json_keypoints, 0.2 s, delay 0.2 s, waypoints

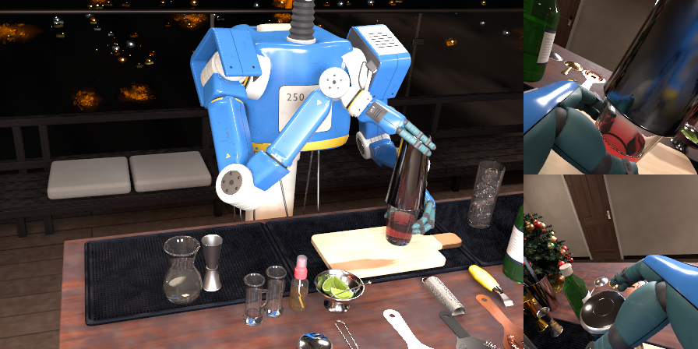R 443 139 303, -1 81 -59, 100 1 -1, 96, tips 15 -11 123, 21 105 124, 4 105 125. L 442 148 80, 39 -84 -38, -91 -42 -1, 63, tips 15 -7 124, 20 -85 125, 4 -84 125. Camera 1451 -582 770, -85 30 -44, 31 95 5
{"right": {"points": [444.2, 41.4, 373.5, 385.1, 138.2, 303.4, 501.1, 139.0, 302.7], "thumb": [15.3, -11.1, 123.1], "index": [20.9, 105.1, 124.4], "middle": [4.1, 105.4, 125.3]}, "left": {"points": [394.7, 248.8, 125.0, 404.3, 130.7, 79.4, 479.2, 165.5, 80.0], "thumb": [14.7, -7.3, 124.5], "index": [20.5, -85.3, 125.4], "middle": [3.6, -84.5, 125.1]}}

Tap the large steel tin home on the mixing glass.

{"right": {"points": [433.5, 84.4, 395.5, 377.7, 196.1, 348.8, 493.7, 193.7, 348.6], "thumb": [15.5, -12.3, 122.7], "index": [20.8, 106.1, 124.5], "middle": [4.1, 106.3, 125.2]}, "left": {"points": [394.7, 249.6, 124.7, 410.5, 134.1, 80.2, 472.8, 163.0, 80.3], "thumb": [18.0, -38.2, 119.9], "index": [20.9, -66.9, 123.5], "middle": [3.8, -74.2, 123.1]}}
